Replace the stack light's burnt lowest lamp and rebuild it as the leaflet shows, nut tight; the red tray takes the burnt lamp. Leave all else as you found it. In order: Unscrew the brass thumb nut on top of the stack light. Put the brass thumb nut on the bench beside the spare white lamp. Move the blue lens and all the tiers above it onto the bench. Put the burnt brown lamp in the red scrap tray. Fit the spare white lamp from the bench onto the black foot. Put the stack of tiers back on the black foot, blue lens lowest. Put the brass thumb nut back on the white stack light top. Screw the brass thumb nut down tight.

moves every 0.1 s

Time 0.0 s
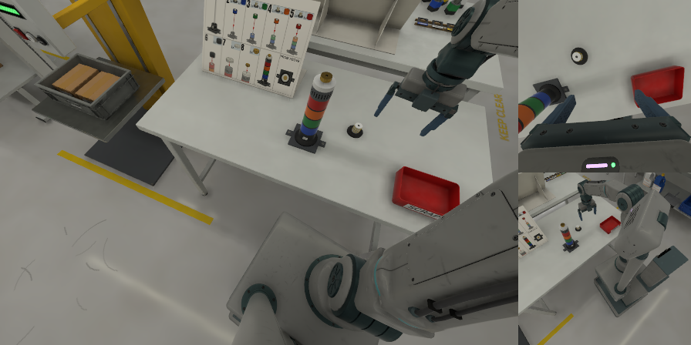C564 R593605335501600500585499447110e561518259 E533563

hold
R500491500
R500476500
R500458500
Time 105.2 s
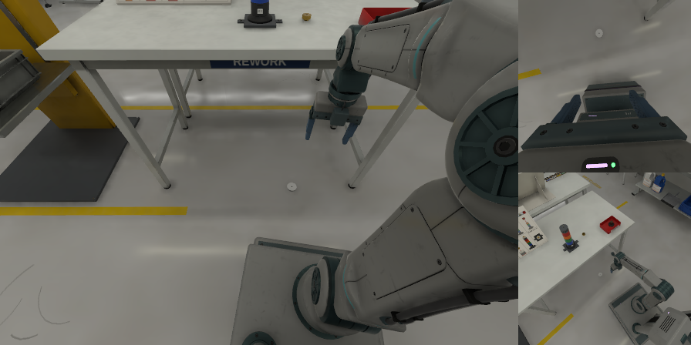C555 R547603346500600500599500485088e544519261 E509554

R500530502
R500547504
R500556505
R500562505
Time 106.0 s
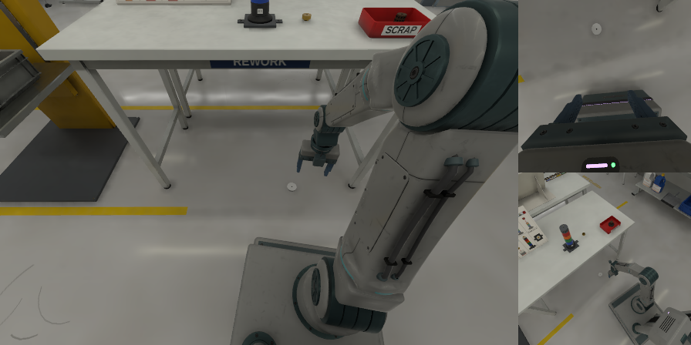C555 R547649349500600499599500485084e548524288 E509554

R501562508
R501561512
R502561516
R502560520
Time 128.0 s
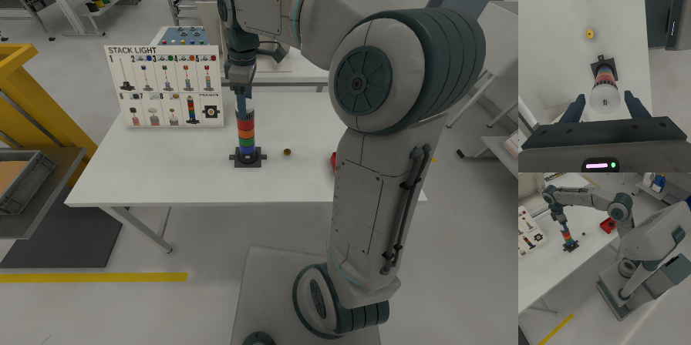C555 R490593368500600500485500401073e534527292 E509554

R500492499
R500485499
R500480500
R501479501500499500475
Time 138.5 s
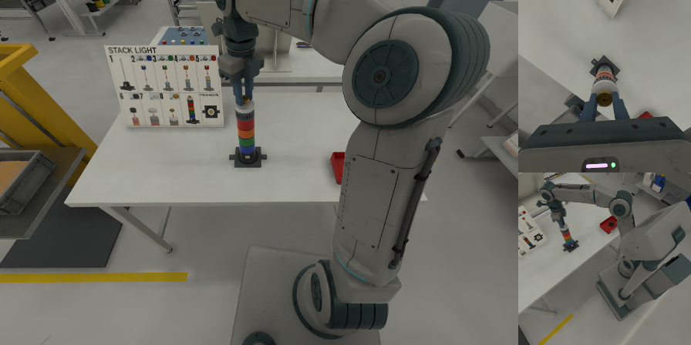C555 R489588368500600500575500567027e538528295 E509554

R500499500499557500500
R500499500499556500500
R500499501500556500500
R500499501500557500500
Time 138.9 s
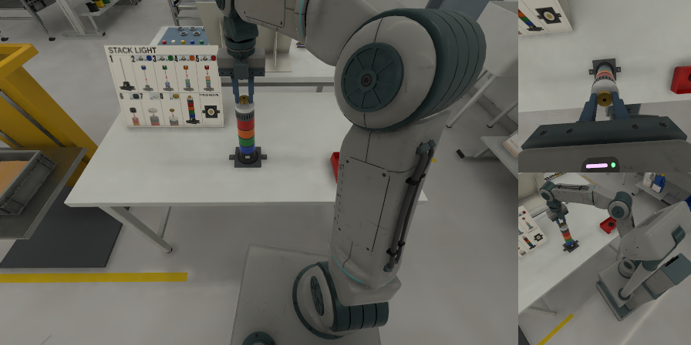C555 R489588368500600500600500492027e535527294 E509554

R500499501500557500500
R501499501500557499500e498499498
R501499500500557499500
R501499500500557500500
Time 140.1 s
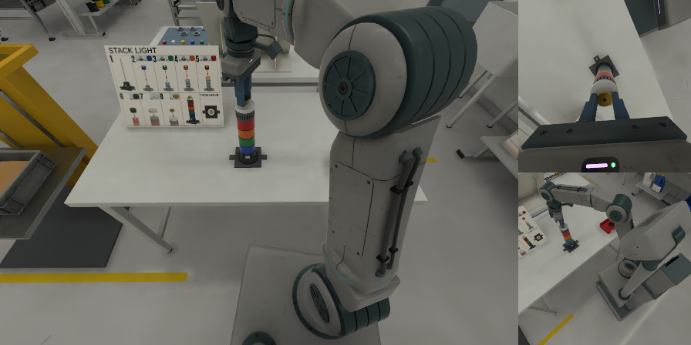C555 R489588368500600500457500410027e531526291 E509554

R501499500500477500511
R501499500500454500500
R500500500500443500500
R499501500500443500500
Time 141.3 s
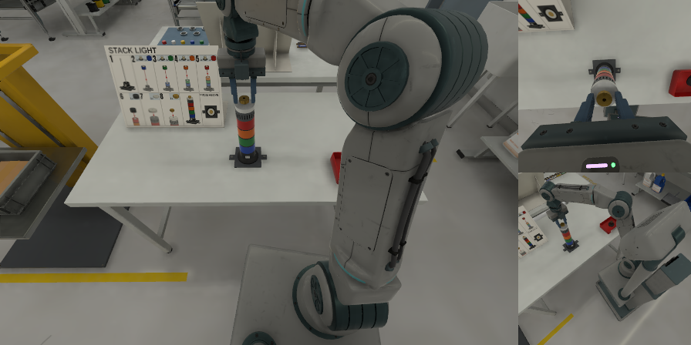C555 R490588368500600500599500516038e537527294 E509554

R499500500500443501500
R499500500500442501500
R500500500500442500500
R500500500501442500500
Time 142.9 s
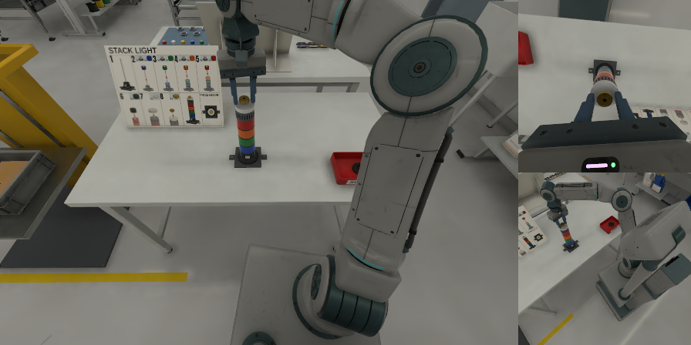C555 R489588368500600500402500479038e551534306 E509554

R500500499500521500500
R500500500500544500500
R501500500500556500500
R501500500500558500500
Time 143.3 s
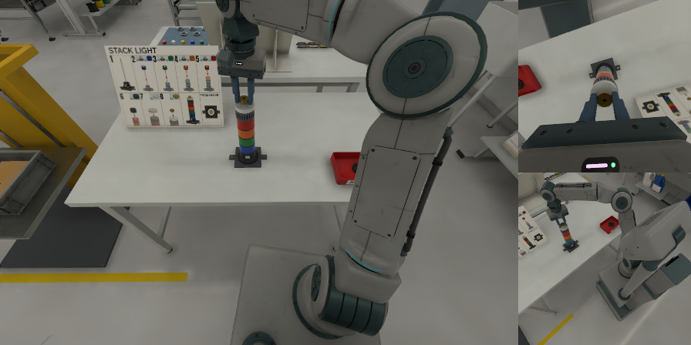C555 R489588368500600500402500518027e548531303 E509554

R501500500500558500500e491496492
R501500500500558499500
R501499500500558499500
R501499500500557499500
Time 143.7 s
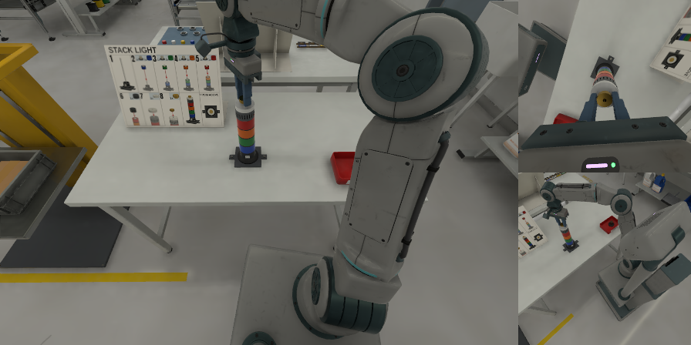C555 R489588368500600500457500590027e544529299 E509554

R501499500500557500500
R501499500499558500500
R501499500499558499500
R501499500499558499500
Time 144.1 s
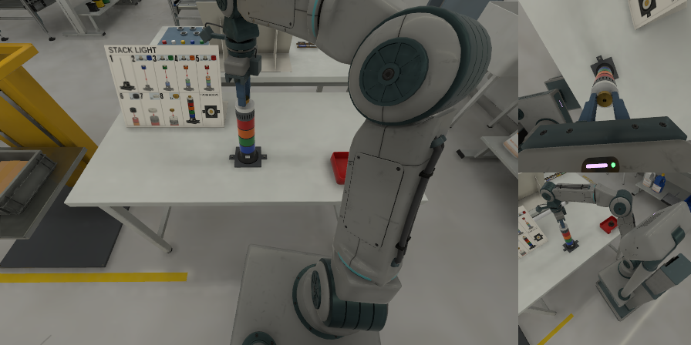C555 R489588368500600500537500593027e540528296 E509554

R501499500500558500500
R500499500500558500500
R500499500499557500500
R500499500499557500500
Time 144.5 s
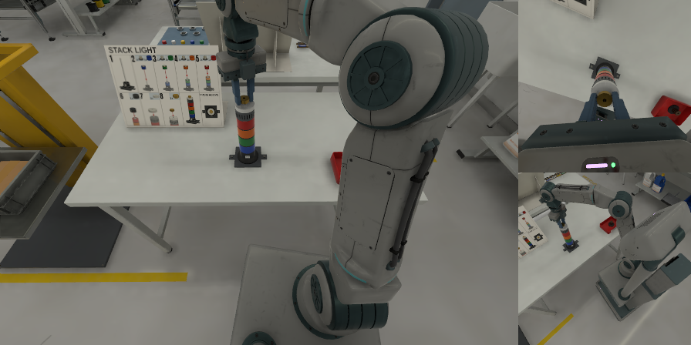C555 R489588368500600500594500535027e537527294 E509554

R500499500500558500500
R500499500500558500500
R500499500500558500500
R500499500500557500500
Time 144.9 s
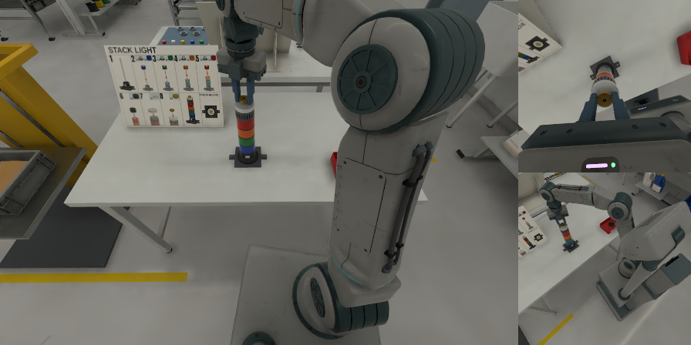C555 R489588368500600500589500455027e534527293 E509554

R500499500500557500500
R500499500500558500500
R500499500499558500500
R500499500499558500500
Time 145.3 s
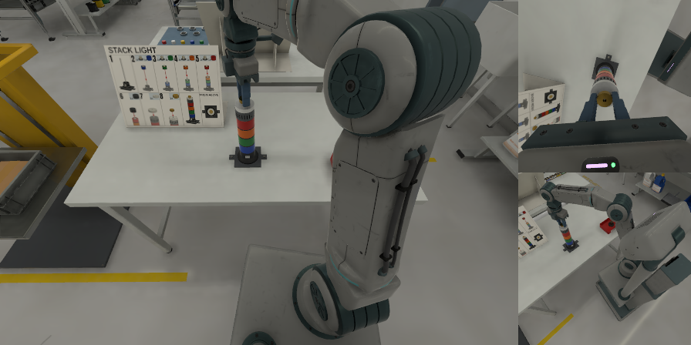C555 R489588368500600500527500404027e532527291 E509554

R500499500499558500500e498499499
R500499500500554500500
R500499500500534500500
R500499500500513500500
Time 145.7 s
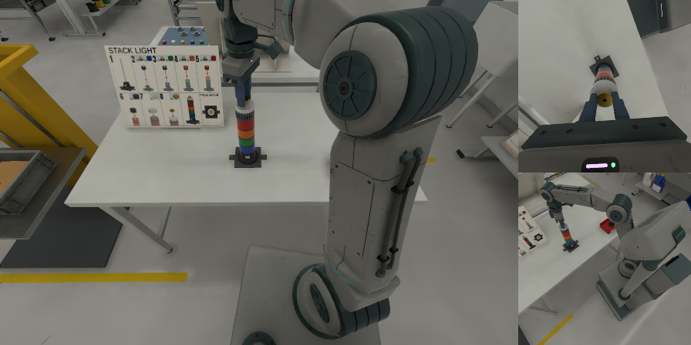C555 R489589368500600500458500409027e531526291 E509554

hold
hold
R500499500500477500511
R500499500500454500500
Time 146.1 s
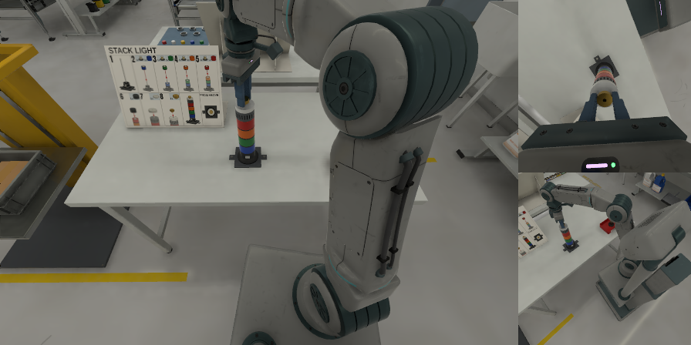C555 R489589368500600500467500406036e531526291 E509554

R500499500500443500500
R500500500500443500500
R500500500500443500500
R501500500500442500500
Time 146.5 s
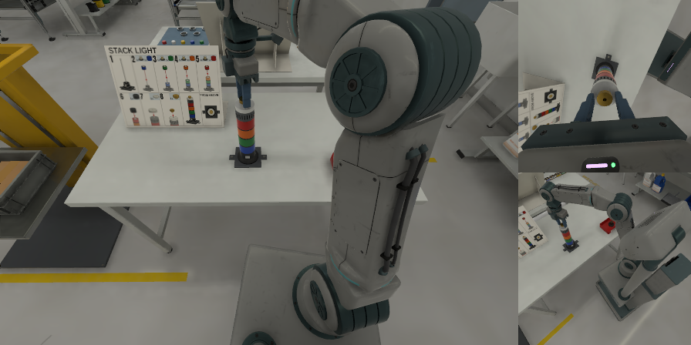C555 R489588368500600500546500411038e533527292 E509554

R501500500500442500500
R500500499500442500500
R500500500500442500500
R500500500500442500500
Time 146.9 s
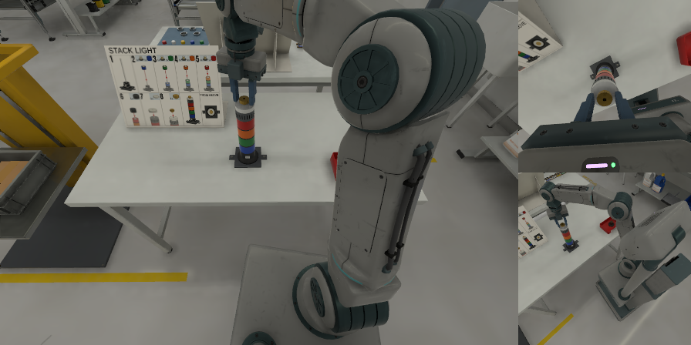C555 R489588368500600500597500475038e535527293 E509554

R500501500500443500500
R501501500500443500500e509502505
R501500500500442500500
R501499500500442500500
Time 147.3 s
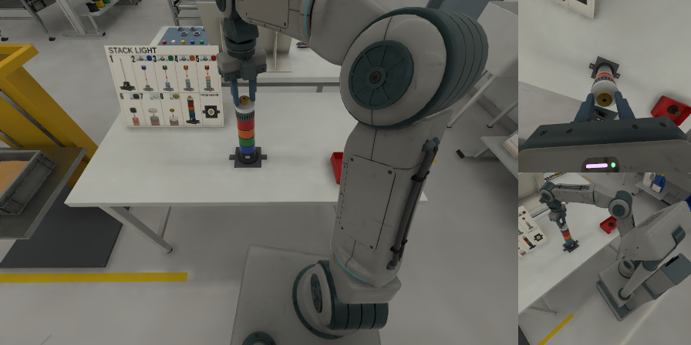C555 R490589368500600500584500554038e538528295 E509554

R499499499500443500500
R500500500500443501500
R500501500500442501500
R500501500501442500500
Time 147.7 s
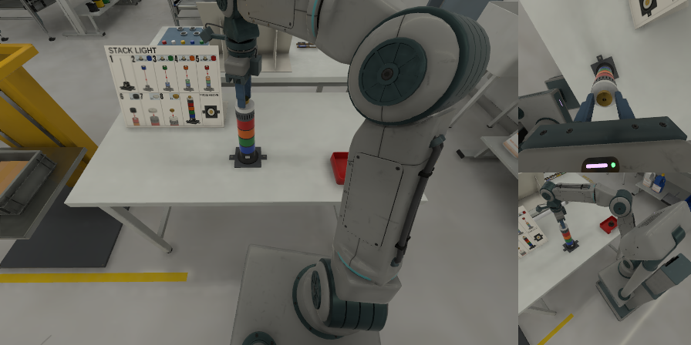C555 R490588368500600500527500596038e541528297 E509554

R500500500501442500500
R500500500500443500500e511505509
R501500500500443500500
R500500500500442500500
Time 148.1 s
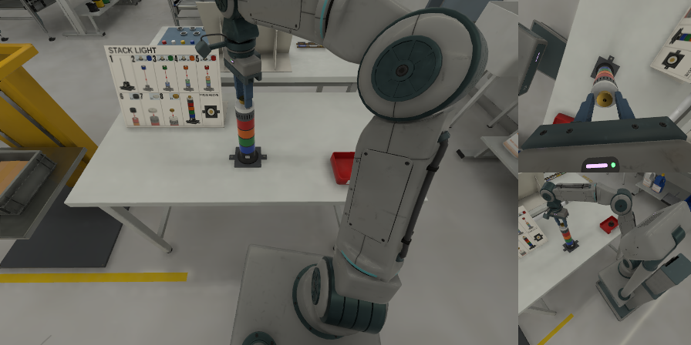C555 R489588368500600500438500579038e545530300 E509554

R500500499500442500500
R500500500500443501500
R501500500500443501500
R501500500500446500500
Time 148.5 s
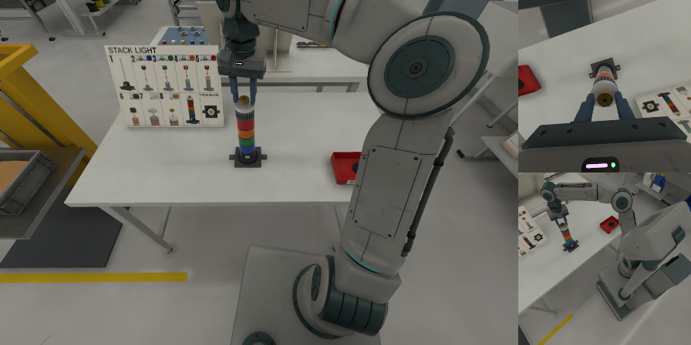C555 R489588368500600500402500518038e549532304 E509554

R500500500500465500500
R499500500500490500481
R500500500500521500500
R500500500500545500500
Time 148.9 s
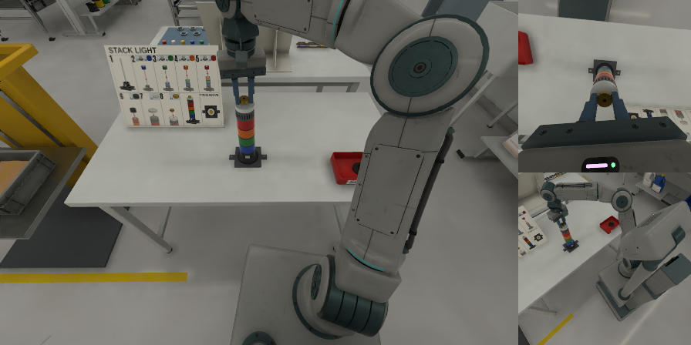C555 R489588368500600500402500481027e550533305 E509554

R501500500500556500500
R501500500500558500500
R501500500500558499490
R501500500500558499500
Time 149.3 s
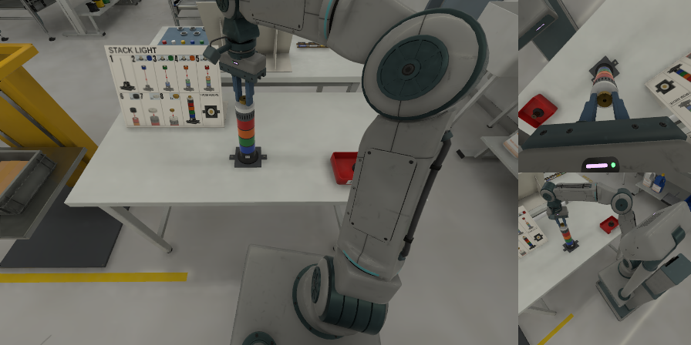C555 R489588368500600500424500565026e545530300 E509554

R501500500499558499500
R501500500499558500500e493498496
R501499500500557500500
R501499500500557499500
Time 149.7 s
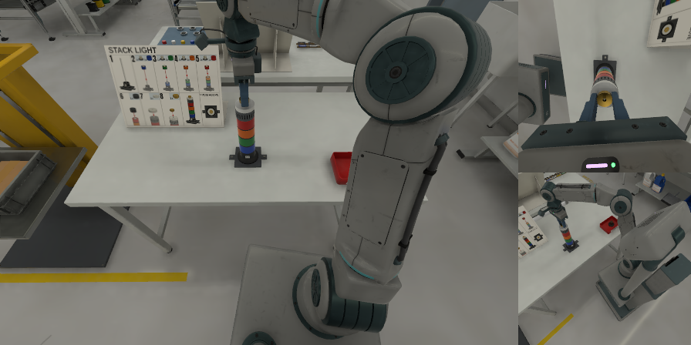C555 R489588368499600500496500600026e542529297 E509554

R500499500499558499500
R500499500499558500500
R500499500499558500500
R500499500499558500500
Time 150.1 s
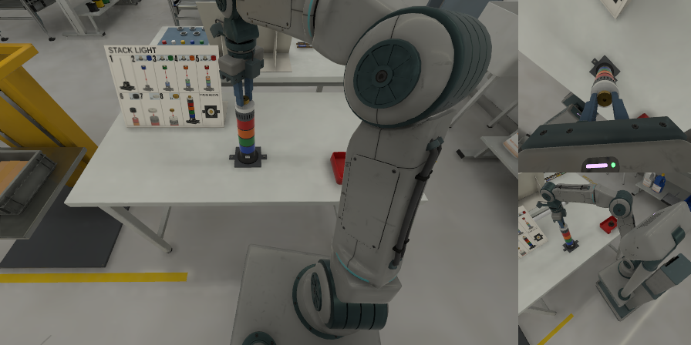C555 R489589368500600500571500570025e539528295 E509554

R500499500499558500500
R500499500499557500500
R500499500499557500500
R500499500500558500500
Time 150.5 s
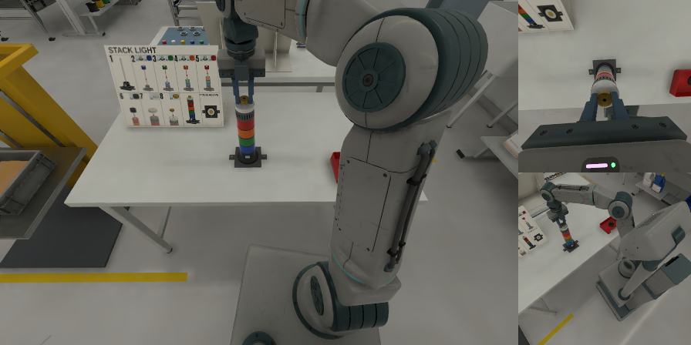C555 R489589368500600500600500495025e536527293 E509554

R501499500500558500500
R501499500500558500500
R501499500500558500500
R501499500499558500500
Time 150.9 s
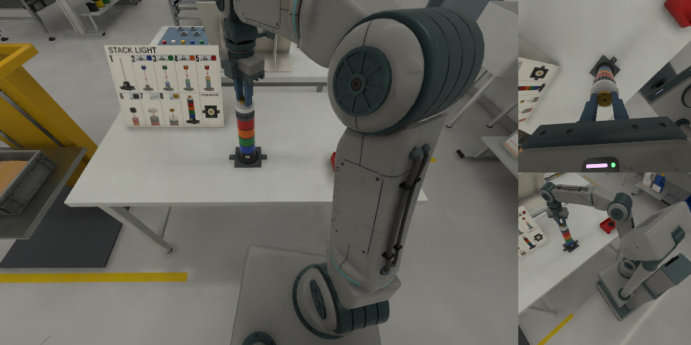C555 R489589368500600500563500422025e533527292 E509554

R501499500499557500500
R501499500500557500500
R501499500500558500500
R501499500499554500500
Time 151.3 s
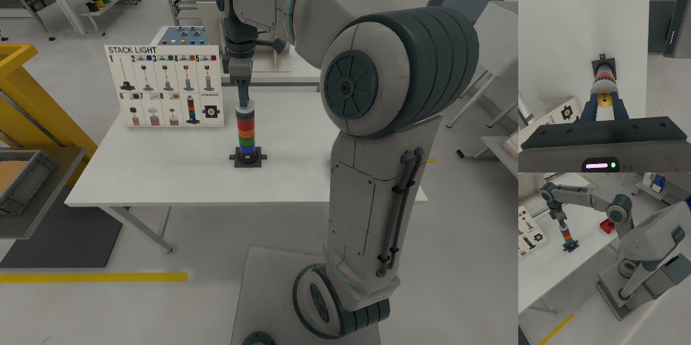C555 R489589368500600500486500401025e531526290 E509554

R501499500499535500500
hold
hold
R501499499500500500500
hold
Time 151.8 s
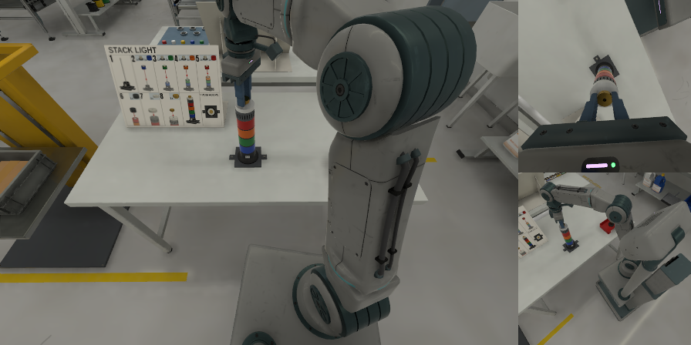C555 R489589368500600500456500410025e530526290 E509554

hold
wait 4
R501499499500477500513
R501499500500454500500
R501499500500442500500
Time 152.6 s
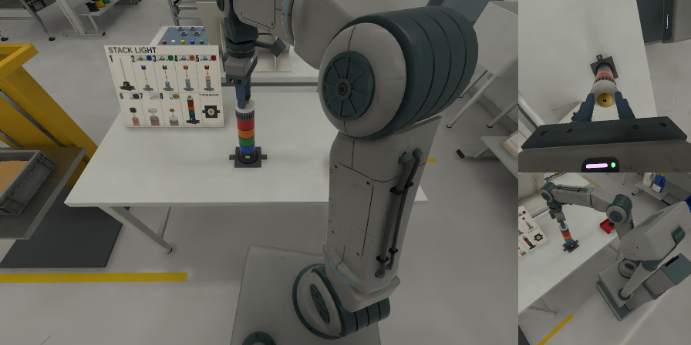C555 R490588368500600500486500401038e531526291 E509554

R500500500500442500500
R500500500500442500500
R500500500500442500500
R500500500500442500500
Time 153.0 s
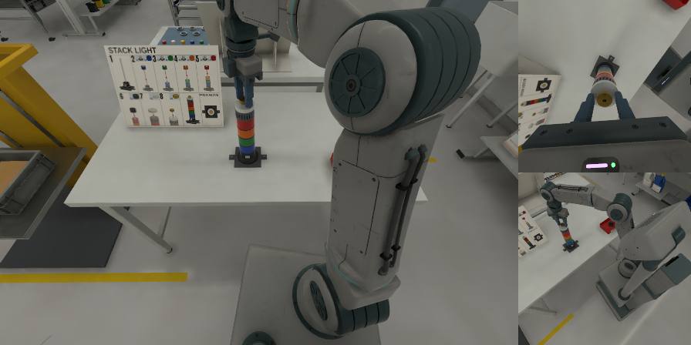C555 R490588368500600500556500417038e533527292 E509554

R500500500501443500500
R500500499501443500500
R500500499500442500500
R500500500500442500500
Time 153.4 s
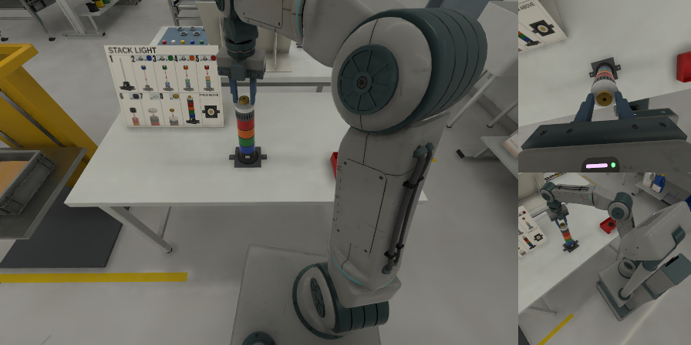C555 R489588368500600500600500495038e535527293 E509554

R500500501500442500500
R500500500500443500500
R500500500500443500500
R500500500500442500500
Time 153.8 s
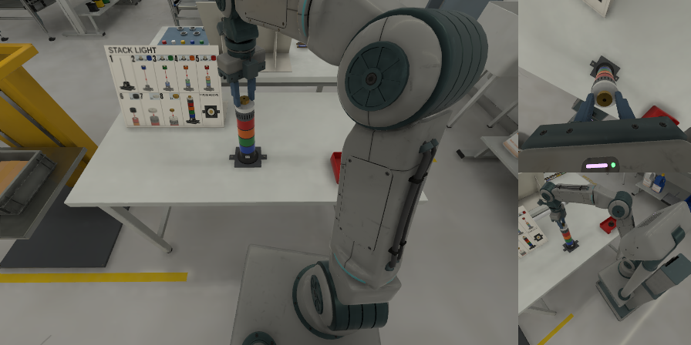C555 R489588368500600500571500570038e537527294 E509554

R500500500500442500500e510502506
R500500500500442500500
R501500500500443500500
R500500499500443501500
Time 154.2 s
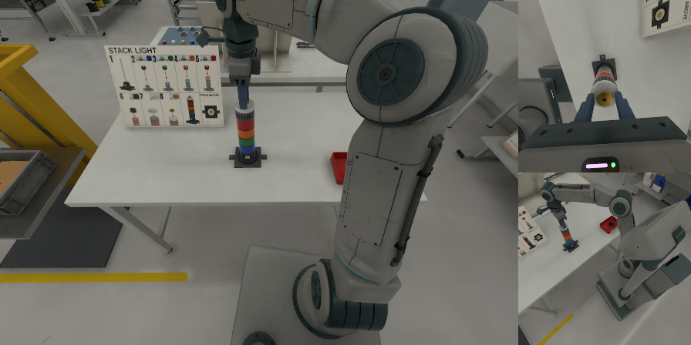C555 R489589368500600500496500600038e540528297 E509554

R500500499501442501500
R500500500501442500500
R500500500500442500500
R500501500500443500500
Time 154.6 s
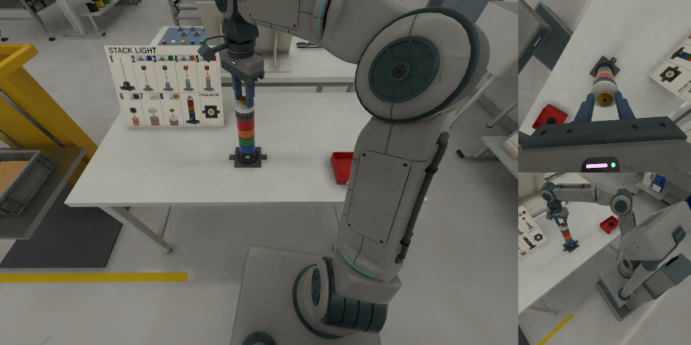C555 R489589368500600500423500564038e544529299 E509554

R501500500500443500500
R500500500500442500500
R500500501500446501500e513508511
R500500500500466501500
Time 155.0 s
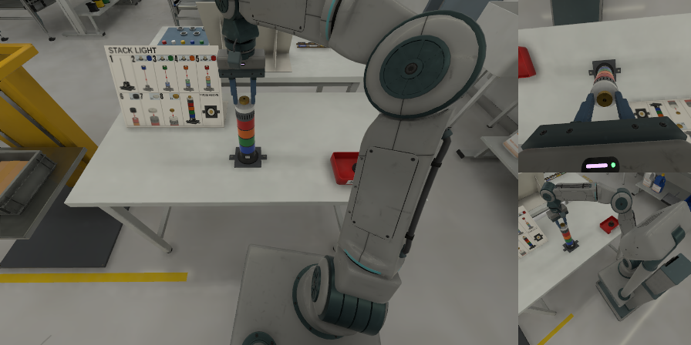C555 R489589368500600500401500488038e548532303 E509554

R501500500500490500480
R499500499500521500500
R500500500500544500500
R500500500500556499500
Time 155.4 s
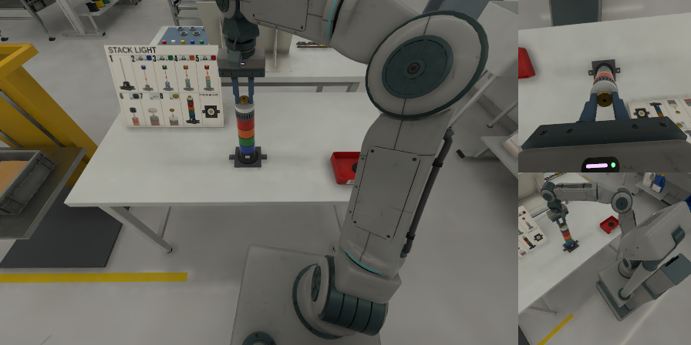C555 R489588368500600500400500508026e547531302 E509554

R500500500500558499500
R500500500500558500500
R500500500500558500500
R500500500500558500500
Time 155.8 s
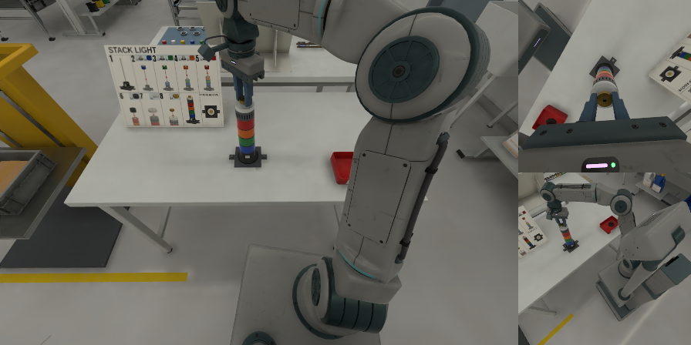C555 R489588368500600500439500579026e543529298 E509554

R501499500499557500500
R501499500499557500500
R501499500499558499500
R500499500499558499500
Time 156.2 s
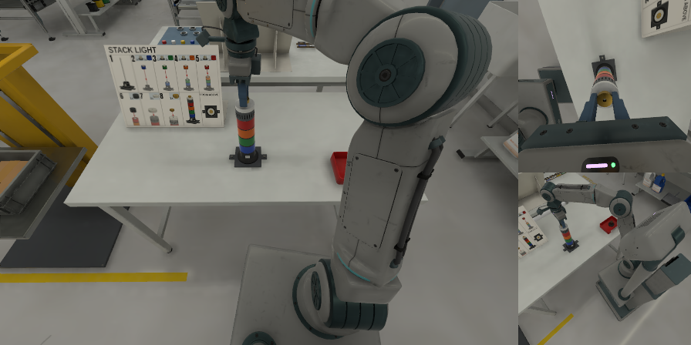C555 R489589368500600500517500599026e539528296 E509554

R500499500500558500500
R500499500500558500500
R500499500500558500500
R500499500500557500500
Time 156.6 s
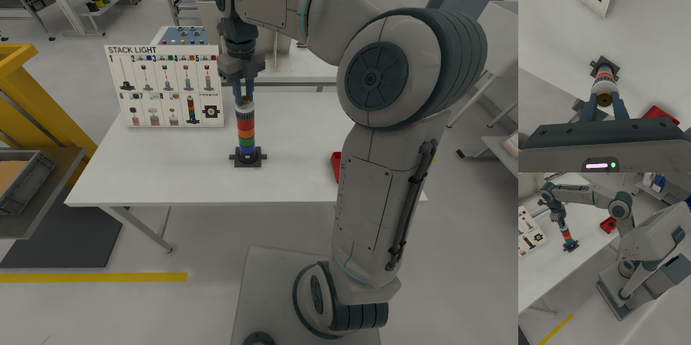C555 R489589368500600500578500562026e536527294 E509554

R500499500500557500500
R500499500500558500500
R500499500499558500500
R500499500499558500500
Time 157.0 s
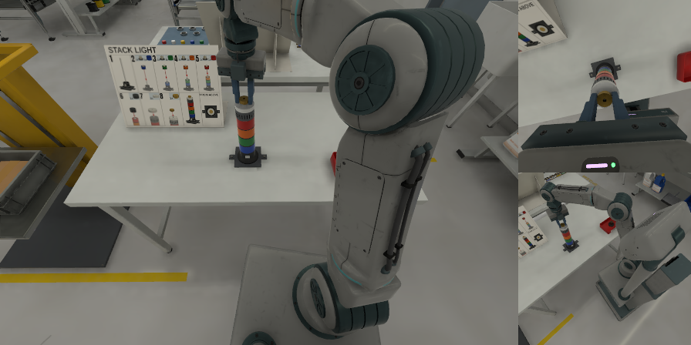C555 R489589368500600500597500474026e534527292 E509554

R500499500500558500500
R500499500500558500500
R500499500500557500500
R500499500500557500500
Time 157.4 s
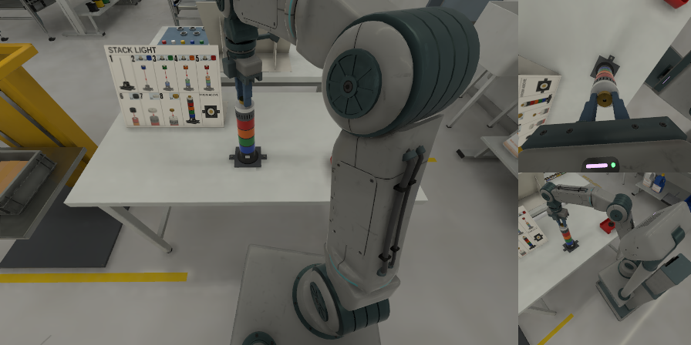C555 R489589368500600500546500411026e531527291 E509554

R500499500500558500500
R500499500499558500500
R500499500499554500500
R500499500500535500500
